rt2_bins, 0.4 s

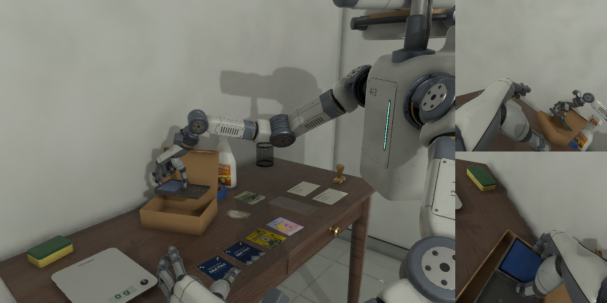R 603 -279 120, -6 2 -100, 95 -32 -6, 47, tips 15 4 124, 15 86 121, 6 45 62, -10 43 56, -22 42 51. L 481 197 158, -3 -100 -5, -94 5 -34, 96, tips 15 12 123, 21 -106 124, 4 -106 125, -13 -107 122, -28 -104 102. Camera 436 723 524, -1 -96 -29, -100 2 -3

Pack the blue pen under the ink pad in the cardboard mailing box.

0 129 128 117 129 126 130 173 128 128 128 128 128 128 128 128 128 128 128 128 128 128 128 128 128 128 128 128 128 0 128 128 128 128 128 128 128 128 128 128 128 128 128 128 128
